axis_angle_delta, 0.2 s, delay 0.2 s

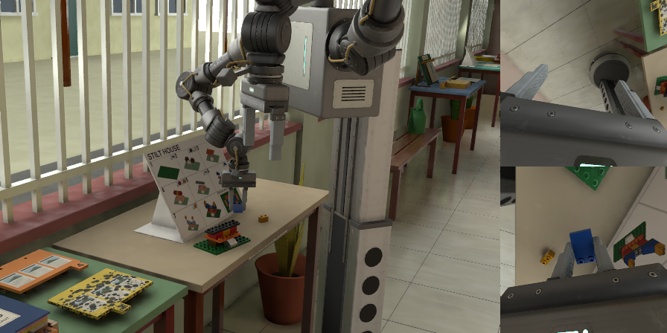R 151 -297 69, 0 0 -100, 96 -28 0, 30. L 426 468 466, 0 0 -100, 0 -100 0, 110. Base. Camera 894 1481 725, -39 -88 -26, -92 39 4

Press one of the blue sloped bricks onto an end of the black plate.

right position: 2.4 4.2 1.7; rotation: -0.02 -0.01 -1.00 16.6; gripper: 0.0
left position: 0.0 0.0 -0.1
base: 0.0 0.0 0.0
